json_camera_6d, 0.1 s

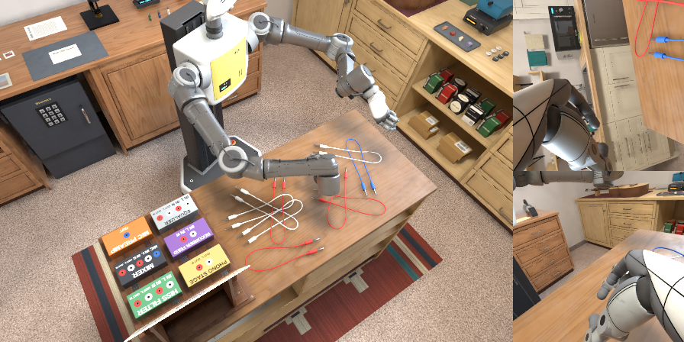R 181 -20 1470, -59 11 80, 52 -71 48, 12, tips 16 31 122, 18 71 124, 7 47 81, -11 43 72. L 546 -188 1420, 82 38 44, 8 -83 55, 12, tips 16 -31 122, 18 -71 123, 7 -47 80, -11 -43 71. Base. Camera 1288, 2 -55 -83
{"right": {"position": [0.181, -0.020, 1.470], "rotation": [-0.620, -0.700, -0.356, 0.520, -0.705, 0.482], "gripper": 0.012, "thumb": [0.016, 0.031, 0.122], "index": [0.018, 0.071, 0.124], "middle": [0.007, 0.047, 0.081], "ring": [-0.011, 0.043, 0.072]}, "left": {"position": [0.546, -0.188, 1.420], "rotation": [-0.572, 0.415, 0.708, 0.084, -0.829, 0.553], "gripper": 0.012, "thumb": [0.016, -0.031, 0.122], "index": [0.018, -0.071, 0.123], "middle": [0.007, -0.047, 0.080], "ring": [-0.011, -0.043, 0.071]}, "base": [0.000, 0.000, 0.000]}

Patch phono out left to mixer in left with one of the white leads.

{"right": {"position": [0.185, -0.021, 1.471], "rotation": [-0.618, -0.702, -0.355, 0.521, -0.703, 0.484], "gripper": 0.012, "thumb": [0.016, 0.030, 0.122], "index": [0.017, 0.071, 0.123], "middle": [0.007, 0.047, 0.081], "ring": [-0.011, 0.043, 0.071]}, "left": {"position": [0.550, -0.189, 1.423], "rotation": [-0.574, 0.415, 0.706, 0.084, -0.828, 0.554], "gripper": 0.012, "thumb": [0.016, -0.031, 0.122], "index": [0.018, -0.071, 0.124], "middle": [0.006, -0.047, 0.080], "ring": [-0.011, -0.043, 0.071]}, "base": [0.015, 0.021, 0.107]}
